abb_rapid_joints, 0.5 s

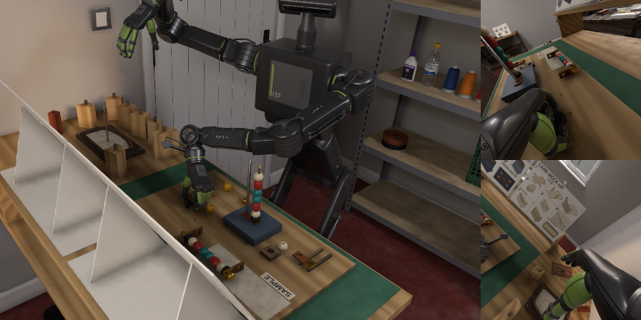R joints 122 71 -74 103 -89 101 -148, 418 -365 401, 0 0 -100, 100 0 0, 96, tips 15 -12 123, 21 106 124, 4 106 125, -13 107 122, -28 104 102. L joints 72 -11 -93 60 39 -105 152, 546 -50 9, 34 -8 -94, -26 -97 -1, 11, tips 17 -28 106, 18 -64 107, 7 -44 71, -10 -40 62, -21 -39 57. Torso joints 424. Base. Camera 1345 712 817, -70 -51 -50, -61 79 5
T_ROB_R: MoveAbsJ [122.3,70.5,-74.4,102.6,-89.2,101.3,-148.1], vmax, fine, tool0;
T_ROB_R: g_MoveTo 96.0;
T_ROB_R: Set_thumb [15.0,-12.0,123.1];
T_ROB_R: Set_index [21.1,105.6,124.2];
T_ROB_R: Set_middle [3.9,106.3,125.3];
T_ROB_R: Set_ring [-12.5,106.7,121.6];
T_ROB_R: Set_little [-28.1,104.4,102.2];
T_ROB_L: MoveAbsJ [72.0,-10.5,-92.7,60.5,38.7,-104.8,152.3], vmax, fine, tool0;
T_ROB_L: g_MoveTo 11.3;
T_ROB_L: Set_thumb [17.5,-27.5,106.3];
T_ROB_L: Set_index [17.9,-63.9,107.5];
T_ROB_L: Set_middle [6.7,-43.8,70.7];
T_ROB_L: Set_ring [-9.6,-40.3,62.3];
T_ROB_L: Set_little [-20.7,-39.1,56.7];
Set_torso [424.1];
Set_base [0.0,0.0,0.0];

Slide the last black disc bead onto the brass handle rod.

T_ROB_R: MoveAbsJ [122.3,70.6,-74.5,102.8,-89.2,101.2,-148.0], vmax, fine, tool0;
T_ROB_L: MoveAbsJ [78.7,0.7,-89.7,81.0,40.7,-106.5,143.7], vmax, fine, tool0;
T_ROB_L: g_MoveTo 0.0;
T_ROB_L: Set_thumb [17.5,-32.4,104.2];
T_ROB_L: Set_index [18.9,-57.5,105.2];
T_ROB_L: Set_middle [6.7,-43.9,65.1];
T_ROB_L: Set_ring [-9.6,-40.3,58.3];
T_ROB_L: Set_little [-20.9,-40.3,52.6];
Set_base [0.2,0.1,0.0];
